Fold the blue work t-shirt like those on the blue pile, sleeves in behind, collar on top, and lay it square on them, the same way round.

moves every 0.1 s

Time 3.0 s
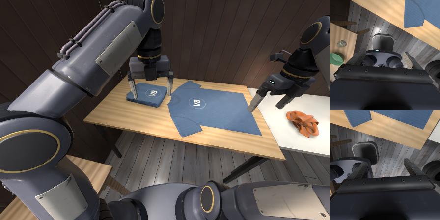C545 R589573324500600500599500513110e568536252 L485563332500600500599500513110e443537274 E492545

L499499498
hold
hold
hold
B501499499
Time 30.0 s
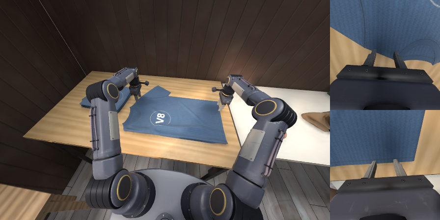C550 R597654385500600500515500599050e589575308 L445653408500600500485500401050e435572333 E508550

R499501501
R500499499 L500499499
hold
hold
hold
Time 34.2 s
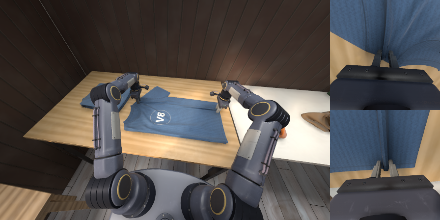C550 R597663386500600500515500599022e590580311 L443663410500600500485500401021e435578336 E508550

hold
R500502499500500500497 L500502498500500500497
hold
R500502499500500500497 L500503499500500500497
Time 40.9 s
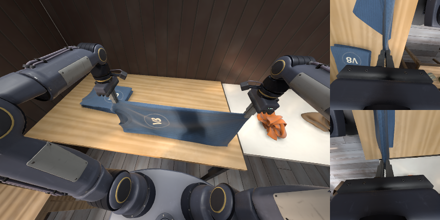C550 R589601326500600500515500599004e580536248 L433600350501600500485500401004e421535273 E508550

hold
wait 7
R501500502 L500501502
R501501506 L501502506
R501502508 L501503508
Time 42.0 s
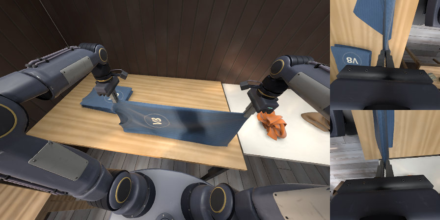C550 R589601327500600500515500599004e581536250 L434601351501600500485500401004e422535275 E508550

R502503509 L501503509
R502505511 L501505510
R502507512 L501507512
R502509513 L502509513
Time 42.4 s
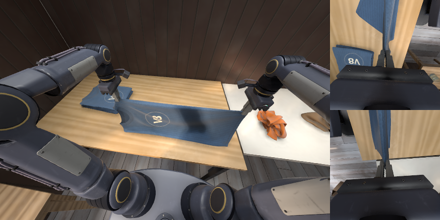C550 R590604332500600500514500599004e582537255 L434604356501600499485499401004e423536280 E508550

R502511514 L502511515
R502513515 L502513515
R502516517 L502516516
R503518517 L502518517
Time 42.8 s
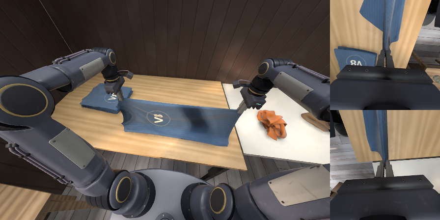C550 R591610340500600500515500599004e585540262 L436610363501600499485499401004e424538287 E508550

R503520518 L502520518
R503523518 L502522518
R503525518 L502524519
R503526519 L503527519
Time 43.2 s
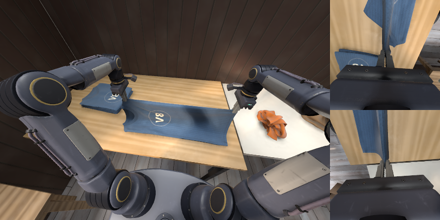C550 R592620348500600500514500599004e588544272 L437620372501600499485499401004e426541297 E508550

R502527519e509515524 L503527519
R502528519 L502528519
R503528519 L502529519
R503528519 L503528519
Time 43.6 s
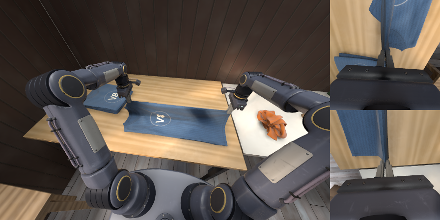C550 R593633357500600500514500599004e591551282 L438633381501600499485499401004e427547308 E508550

R503527519 L503527519
R503526518 L502526518
R503525518 L502525519
R503523518 L503523518
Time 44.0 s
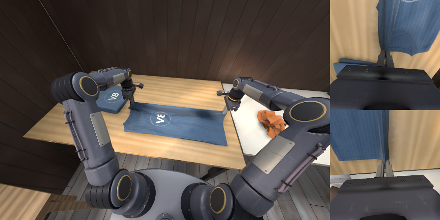C550 R595645365500600500515500599004e593559292 L439645389501600499485499401004e429555318 E508550

R502521518 L503521517
R502519517 L502519517
R502516516 L502517516
R502513515 L502514515
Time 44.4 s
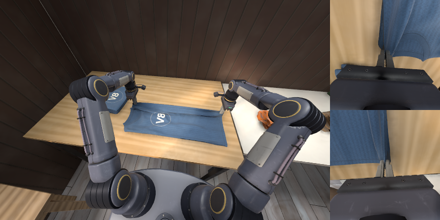C550 R596654373500600500515500599004e593567300 L440654397501600499485499401004e431564326 E508550

R502511514 L502511514
R502510513 L502509513
R502508511 L501507512
R502505510 L501505510
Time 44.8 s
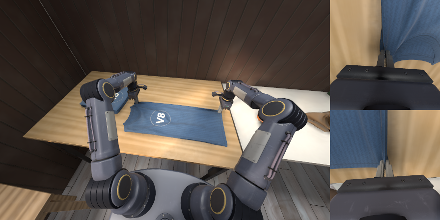C550 R597658379500600500515500599004e592573305 L441658403501600499485500401004e433570331 E508550

R501504509 L501504508
R501503508 L501503508501500501500
R501501506 L501502507
R501500503
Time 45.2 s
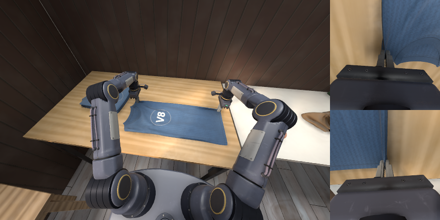C550 R597660383500600500515500599004e591577308 L442660407500600500485500401004e435574333 E508550

hold
hold
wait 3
R500498499
hold
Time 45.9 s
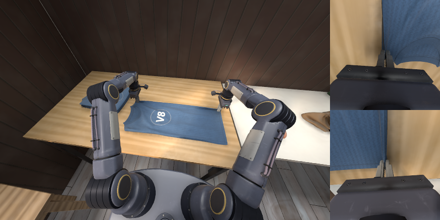C550 R597660383500600500515500599004e591577309 L442660407500600500485500401004e435574334 E508550

hold
hold
R500499499500500500520 L499499499500500500521
hold
hold
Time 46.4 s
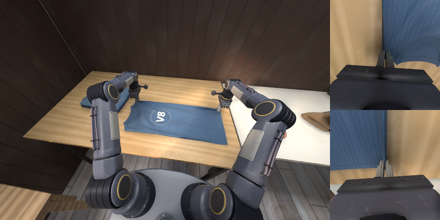C550 R597660383500600500515500599004e591577309 L442660407500600500485500401011e435574334 E508550

hold
hold
hold
hold
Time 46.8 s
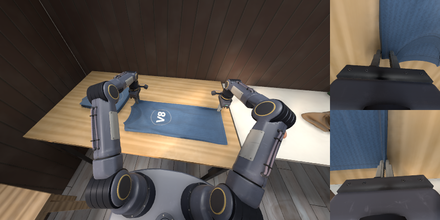C550 R597660383500600500515500599009e591577309 L442660407500600500485500401025e435574334 E508550

hold
hold
hold
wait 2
R500498503 L501498502501499500500
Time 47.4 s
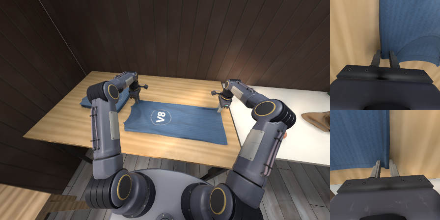C550 R597660384500600500515500599024e591577309 L442660407500600500485500401025e435574334 E508550

R500496506501501500500 L501496505
R500493509502502499500 L501493508501499499500
R501490509502502499500 L502490509502498499500
R500486508502502500500 L502486507503497500500
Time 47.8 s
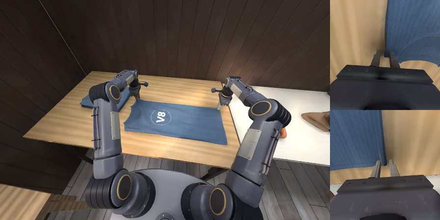C550 R598656388500600502517498598024e589578310 L443657411501600502488503401025e436576334 E508550

R500482507503502500500 L502481505503497500500
R498476502503503500500 L502476501503498499500
R496472496502503500500 L502473496502498499500
R494470491502502500500 L503471489502498500500
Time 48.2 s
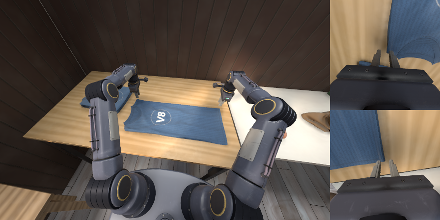C550 R597646388501600506521494598024e588574308 L444646411501600506492506401025e436571332 E508550

R493471488502502500500 L503471486502498500500
R493474486502502500500 L503474485502498500500
R494480487 L502479486
R497489492 L501488491
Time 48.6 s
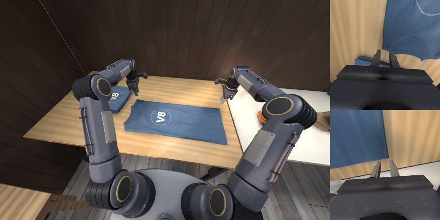C550 R594636383501600508523492597024e588564302 L445636406501600509494509401025e435561325 E508550

R499496497500500500500
L500500499500500499500
hold
hold
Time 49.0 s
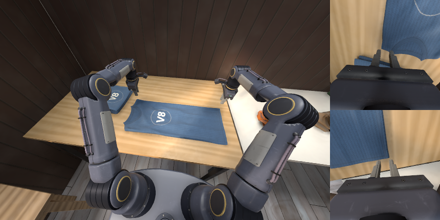C550 R594636383501600508523492597024e588564301 L445636405502600509494509401025e434560324 E508550

hold
R500496499e502499501 L500496499e503498502
R500490499e502493501 L500490499e503492502
R500483499e500485501 L500483499e502485502
R500478498e499480501 L499478499e501481501
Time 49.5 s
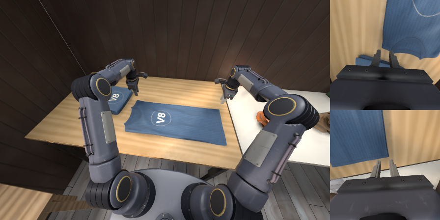C550 R594636383501600508523492597024e588564301 L445636405502600509494509401025e435560324 E508550

R499472499e499478501 L500473499e501479501
R499472499e499479501 L500472499e501479501
R500476499e499480501 L500475499e501480501
R500480499e500482502 L500479499e501482502
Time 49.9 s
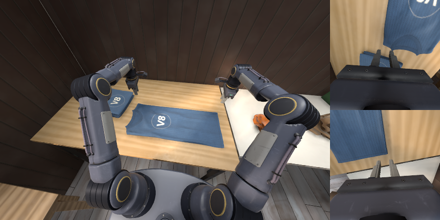C550 R594634383501600508523492597024e588563300 L445634405502600509494509401025e435560324 E508550

R499480499e500481502 L500480499e500481502
R500478499e500480501 L500479498e500481502
R500477499e500480501 L499478498e501480501
R500478499e500480501 L499477499e501480502
